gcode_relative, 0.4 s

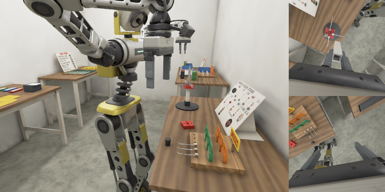R 348 -319 1166, 0 0 -100, 0 -100 0, 110. L 156 616 1183, 2 -4 -100, -87 -50 0, 24. Base. Camera 541 -782 1277, -44 84 -31, 89 46 -1

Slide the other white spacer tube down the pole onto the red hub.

T2 G91 G1 X38.4 Y40.2 Z10.8 A1.7 B0.8 C-1.1 S0.3
